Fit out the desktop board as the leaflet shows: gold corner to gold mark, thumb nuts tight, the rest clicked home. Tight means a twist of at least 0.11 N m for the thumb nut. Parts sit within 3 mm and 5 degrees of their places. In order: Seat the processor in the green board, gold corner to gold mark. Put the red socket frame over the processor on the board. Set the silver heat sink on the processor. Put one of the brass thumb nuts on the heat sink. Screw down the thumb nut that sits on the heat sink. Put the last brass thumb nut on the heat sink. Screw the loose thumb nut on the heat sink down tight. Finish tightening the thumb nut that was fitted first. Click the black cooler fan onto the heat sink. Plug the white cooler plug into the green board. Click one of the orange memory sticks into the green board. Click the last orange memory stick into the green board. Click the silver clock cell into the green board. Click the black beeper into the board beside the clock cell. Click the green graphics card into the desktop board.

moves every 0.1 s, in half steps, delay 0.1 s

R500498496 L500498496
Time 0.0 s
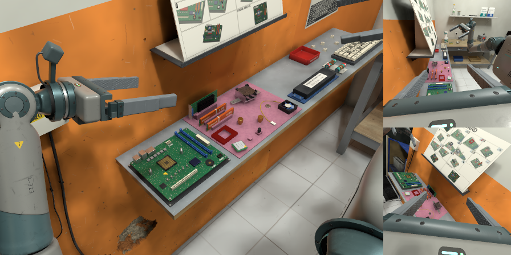C542 R604590460409532527514462592128e691648433 L482594385575532559565483426128e444639294

B497495497
B490485491
B481472484
B477466480
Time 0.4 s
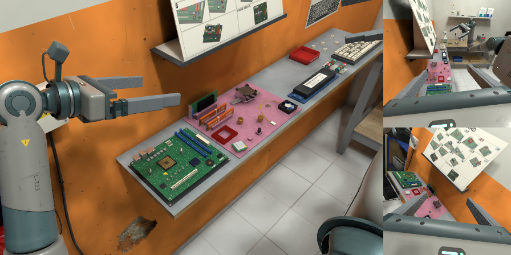C542 R607589460410532528515462591128e695648433 L484594387575531558564483425128e447639297

B478468481
B486479487
hold
hold
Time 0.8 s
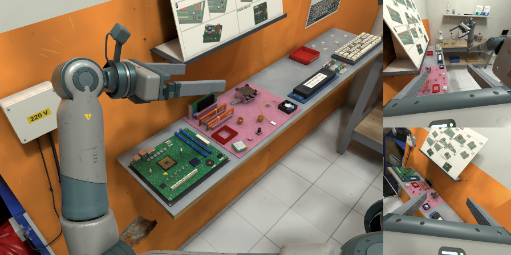C542 R634590463411531532520463591128e716648431 L508593397578533553560483422128e461639308

hold
hold
hold
hold
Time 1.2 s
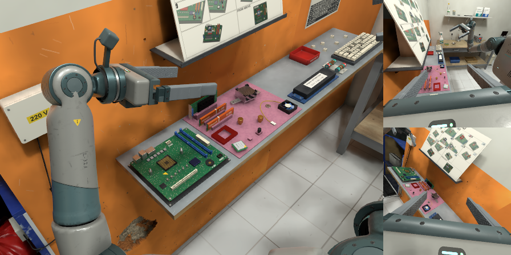C542 R630590462411532532519462591128e716648431 L504594395578532554560483422128e460639307

hold
hold
hold
hold
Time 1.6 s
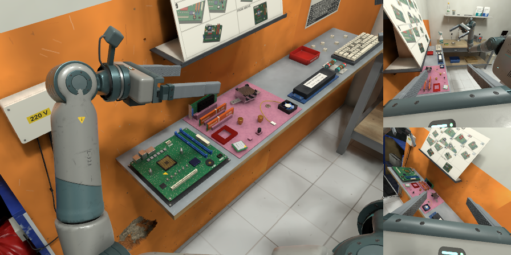C542 R631590462411532532520463591128e716648431 L505594396578532554560483422128e461639308

hold
hold
R500488496e500490500 L500490496e500492502
R500474496e500476500 L500474496e500476502
R500458496e500460500 L500460496e500462502
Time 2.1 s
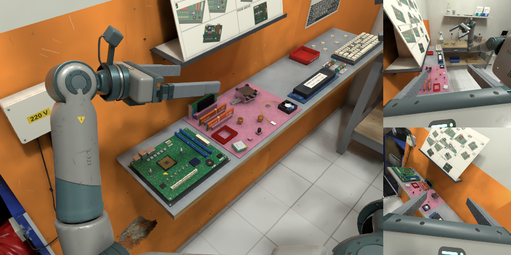C542 R631589462411532532520463591128e716648431 L505593396578532554560483422128e461638308

R500456496e500458500 L500456496e500458500
R500466496e500468500 L500468498e500468500
Le500484500
hold
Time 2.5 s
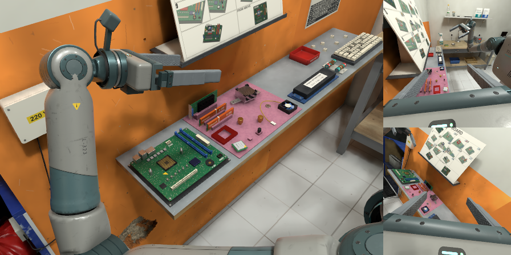C542 R631583462411532532520462591128e716641431 L505587396578532554560483422128e461632308

hold
hold
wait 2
R498500498
R494502498498500500500
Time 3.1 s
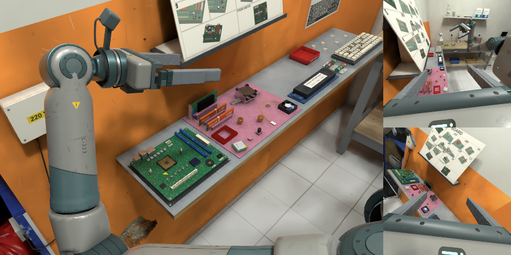C542 R631582462411532532520463591128e716641431 L505586396578532554560483422128e461631307

R488508497494498500500e492502505 L500498496
R484512497492498499500e487504509
R480516499490498499500e483508513
R474518498488498499500e481508515
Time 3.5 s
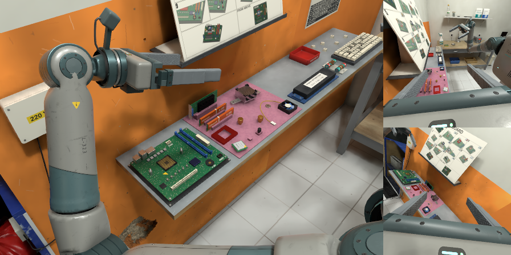C542 R629584462411533531519465592128e715641432 L505586396578532554560483422128e461631307

R468522496486496499500e479508517
R462526495482494499500e475508518
R458532493480494497500e470510522
R453534491480494497500e466510524
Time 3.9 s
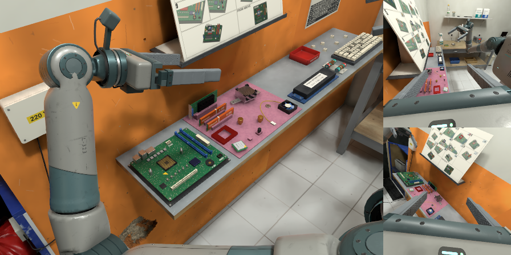C542 R624588462410536526517473595128e711643434 L505586396578532554560483422128e461631307

R449536488478494494500e462510527
R443536486478494494500e460508527
R439536484476492492500e456506531
R435540479477492490500e452506533
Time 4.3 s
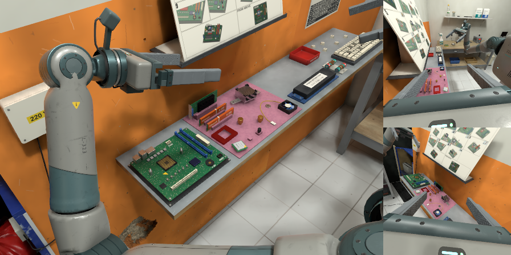C542 R615594461411542517512486598128e705644439 L505586396578532554560483422128e461631307

R434540475477492490500e447504534
R430540475477492488500e443504536
R428538475479492488500e439502538
R424536474479494488500e435500537
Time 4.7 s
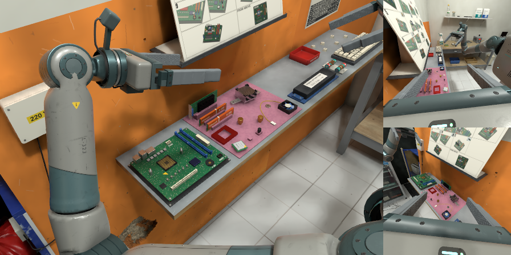C542 R603602458413549506507500600128e696645444 L505586396578532554560483422128e461631307

R422536474481494487500e433500537
R420536470483494485500e429496537
R420534466485494485500e427492537
R421534462487494483500e427490537
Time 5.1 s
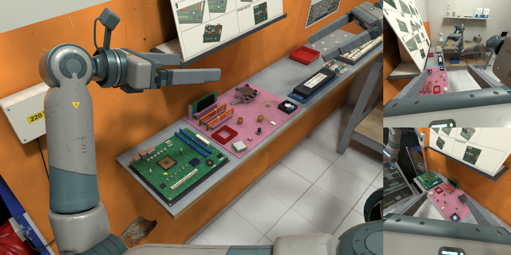C542 R589609453418556496503512599128e684645451 L505586396578532554560483422128e461631307

R423532460489494481500e425484539
R427532459489494481500e425480535
R429532459491496479500e427478533
R433532457495496480500e428474531
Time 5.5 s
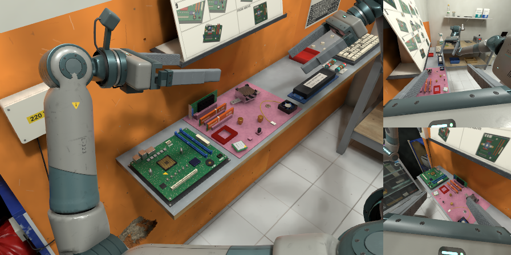C542 R575615447425565489501519598128e671642458 L505586396578532554560483422128e461631307

R439530457499498480500e430472529
R445530458502498478500e432468529
R451530460502498478500e434464525
R455530463504500478500e438462524
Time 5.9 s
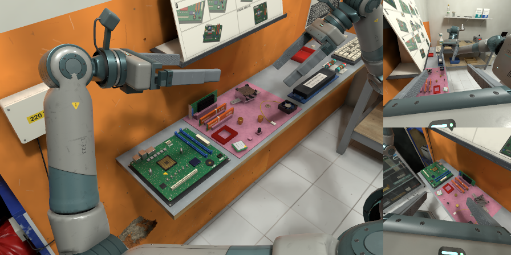C542 R563621439434574486502520598128e659637463 L505586396578532554560483422128e461631307

R460528467505500480500e442462520
R466528469507502480500e448462520
R472526474507502482500e451462516
R476524476509502483500e453462515
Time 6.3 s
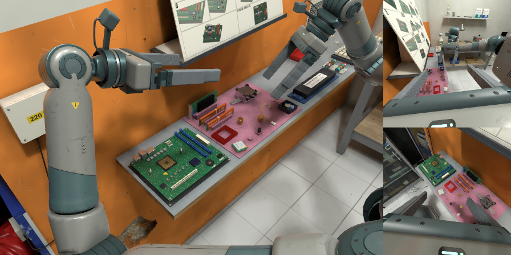C542 R556627433445583489505517598128e648629467 L505586396578532554560483422128e461631307

R479522480509504485500e455462511
R483522485511504485500e461464511
R487520487511504487500e465466510
R491518491509502489500e471468506
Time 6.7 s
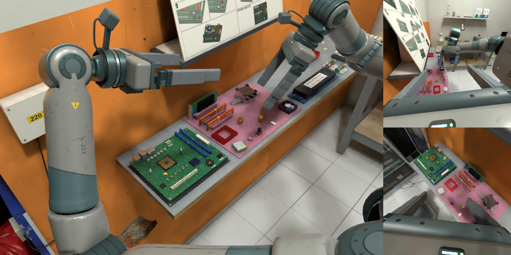C542 R551632430454588495509510599128e640622469 L505586396578532554560483422128e461631307

R492514493509504491500e477472506
R494512496509502491500e478476504
R496510496507502492500e480480503
R498508496506502494500e486484503
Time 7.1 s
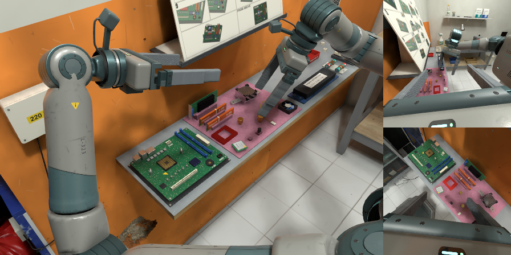C542 R549635429460592501511504599128e635617471 L505586396578532554560483422128e461631307

R498506498504502496500e490488501
hold
hold
hold
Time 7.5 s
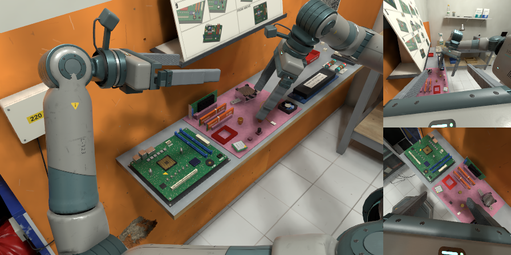C542 R549636429463593504512500599128e633614471 L505586396578532554560483422128e461631307

hold
hold
hold
R504496496
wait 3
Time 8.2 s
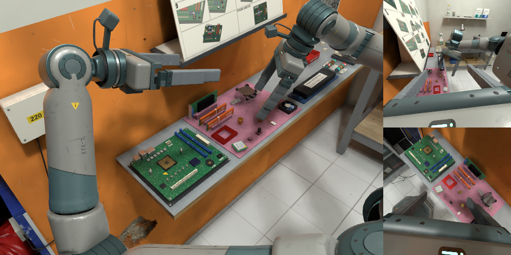C542 R549636428463593504512500599128e633614471 L505586396578532554560483422128e461631307

R500502498500500500460 L500500496500498500500
R493516491502490498460e500496502 L491508487494492502500
R483534485502480496460e500496502 L478518476490482503500
R472552478502468496460e494508498 L464528465484472505500
R464564473500460496460 L457534459480466505500
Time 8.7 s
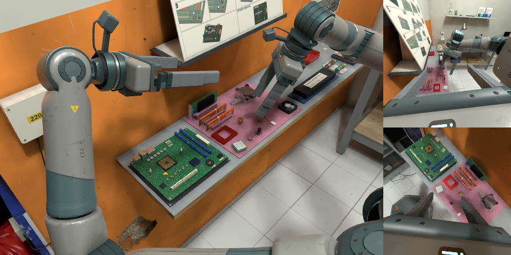C542 R548639427463593503507500600088e633613471 L503588394575534556564481425128e460631304

R462572471500456496485 L453540454478464504500
R462574469500456496500 L451540454478462504500
R462574469500456494500 L451542454475462506500
R464572471500458496500 L453540454475462506500
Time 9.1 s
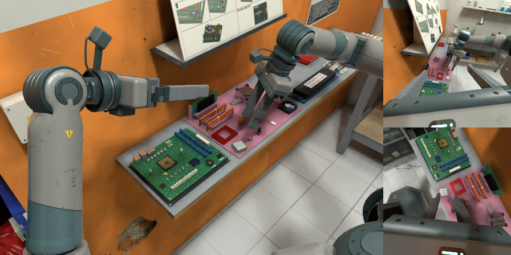C542 R541651423467594494481499598043e630619469 L495595387561544566579475444128e458629287

R472566478500464496500 L453540454475462506500
R483556487502474498500 L453540454477462506500
R492534493502486500500 L453540454477462506500e503480432
L453540452477462506500e505480436
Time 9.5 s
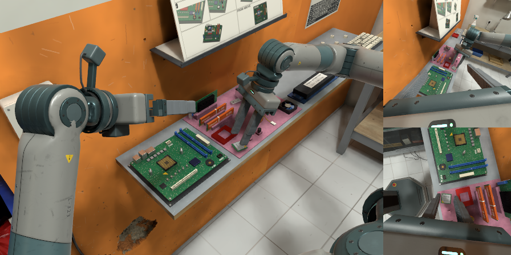C542 R535663418472595487460500591043e625625466 L486602379543556571590471468128e457625271

R502502500 L453540454475464506500e502474442
L453540454475464506500e502468444
L453540454476462504500e504472450
L451538454478462504500
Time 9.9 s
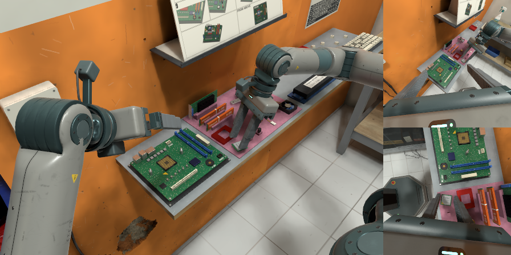C542 R535666418472595487457499590043e625627466 L477610370524567570596471494128e458620259

L453540454477462506500
L453540454475462506500
L453540454475462506500
L453540454475462506500
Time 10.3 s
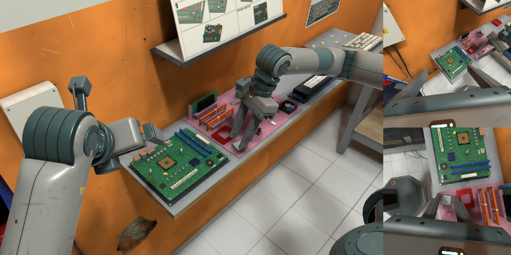C542 R535666418472595487458499591043e625627466 L469616363509576565595474517128e459616251

L453540454475462506500
L453540454475462506500
L453538454477462506500
L453540456477462506500
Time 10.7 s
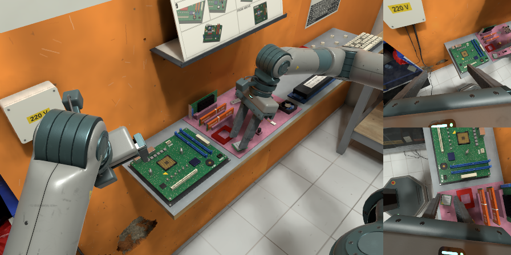C542 R535666418472595487458499591043e625627466 L459625354490585551587483546128e459613249

L453540454475462506500
L455538457475464506500e493492508
L461534461480468505500e496484502
L466526467486476505500e498484496
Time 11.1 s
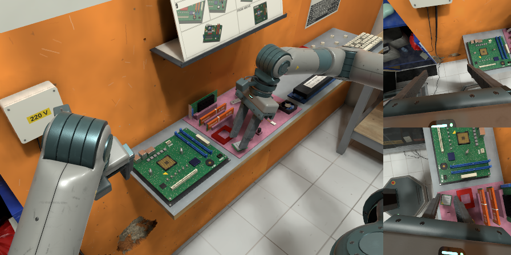C542 R535666418472595487458499591043e625627466 L451632346477591535575494566128e459612249

L480516478492486503500
L493506489496494502500
hold
hold
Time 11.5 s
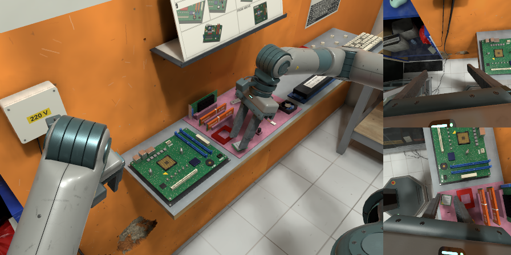C542 R535666418472595487458499591043e625627466 L446636342472593526567500574128e459609248

hold
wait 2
L506496498
R504498502
hold
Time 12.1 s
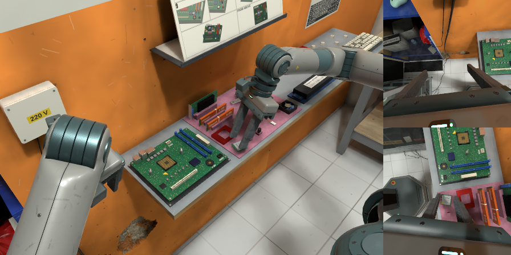C542 R535666418472595487458499591043e625627466 L446636342472593525567500574128e459609248

hold
hold
R502506496498498500500
R500512494
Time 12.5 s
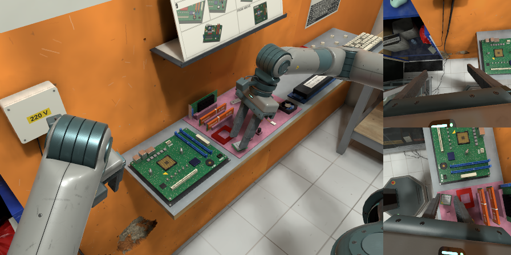C542 R535666418472595487458499591043e625627466 L446636342472593525567500574128e459609248

R500518494
R502518498
R502512498
hold
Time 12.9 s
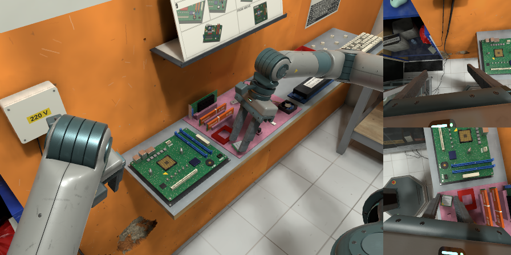C542 R535669418472595486457500590043e625628466 L446636342472593525567500574128e459609248

R502500500
hold
hold
R502498500500500500479
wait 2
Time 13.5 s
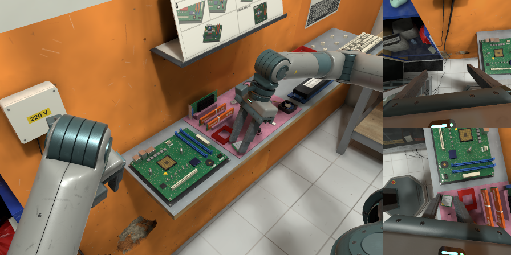C542 R535669418472595486457500590034e626629465 L446636342472593525567500574128e459609248

hold
R502490500
R502478500
R498464498500506502500
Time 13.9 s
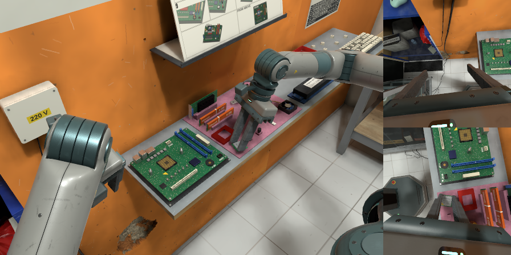C542 R535669418472595486457500590030e625629465 L446636342472593525567500574128e459609248

R490456495500518502500
R475454490500530500500
R455460487500538500500
R439470484500542500500
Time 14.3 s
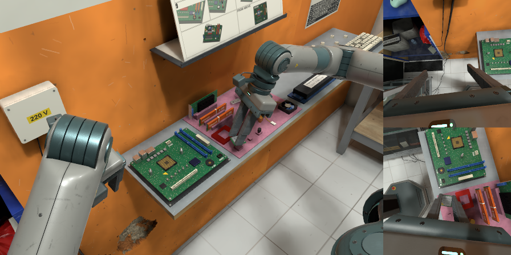C542 R532661417470595490468500595030e622626466 L446636342472593525567500574128e459609248

R431484481500544500500 L502498500
R429492481500544500500
R429498479500544500500
R429498481502544502500
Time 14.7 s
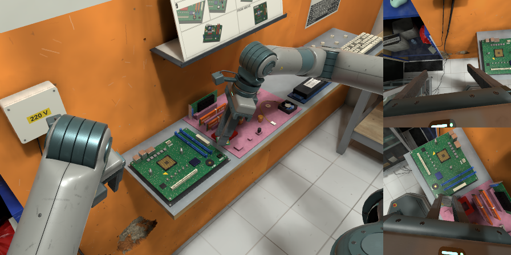C542 R521659414469595496491501600030e607624462 L446636342472593525567500574128e459609248

R429496479502544502500e419490462
R429496481502544502500e422468466
R427496481500544502500e422464464
R427498481500544502500e423472458
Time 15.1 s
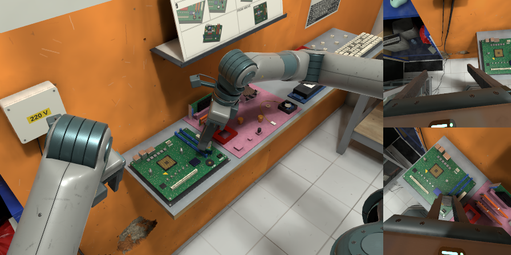C542 R506659410470595507522500598030e592622455 L446636342472593525567500574128e459609248

R429498479500544500500e421480450
R429496479500544500500e421464450
R429496479500544500500e426462448
R429500481500544502500
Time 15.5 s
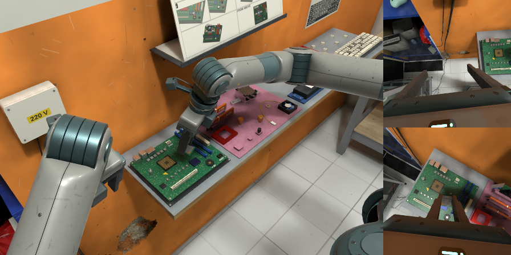C542 R493659406474595514547500588030e579617447 L446636342472593525567500574128e459609248

R433508481502544502500
R445518486502538502500
R467532490502530502500
R486534497500520502500
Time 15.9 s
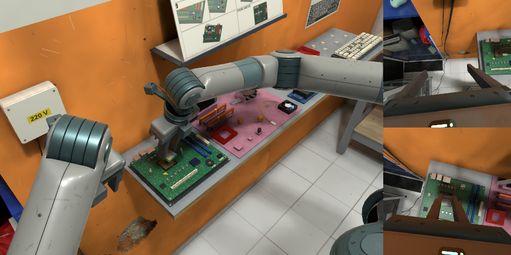C542 R481661403478595521568500573030e567613436 L446636342472593525567500574128e459609248

hold
R502506500
hold
hold
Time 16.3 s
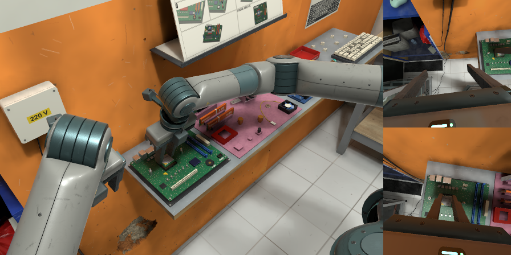C542 R480665403479595522573500569030e565616433 L446636342472593525567500574128e459609248

hold
hold
R504504502
R504508502
R504514502502500500500
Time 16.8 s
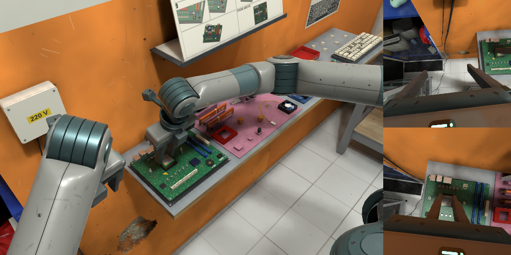C542 R480665403479595522573500569030e565616433 L446636342472593525567500574128e459609248

R504512500
R504508500
hold
hold
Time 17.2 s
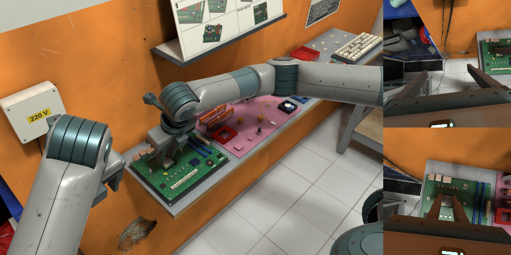C542 R480668403479595523573500569030e565617433 L446636342472593525567500574128e459609248

R502500500500500500510 L502496500500500500460
R502500500500500500509 L502498500500500500460
R502500500 L504496500500500500460
L504498500500500500489
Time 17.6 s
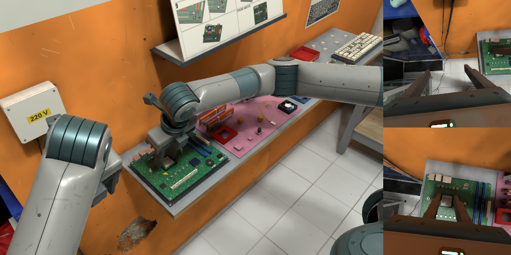C542 R480668403479595523573500569040e565617433 L446636342472593525567500574094e459609248

hold
hold
R504488500
R504470500
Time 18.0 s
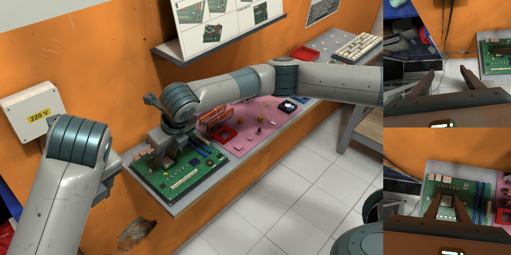C542 R480668403479595523573500569039e565617433 L446636342472593525567500574083e459609248

R520458495e501470512 L513500511
R553464488500498500500e518464533 L532506532e489508537
R589474490500496500500e542458557 L554514558e481508567
R614482506500494500500e563460575 L570518579500502500500e478498589
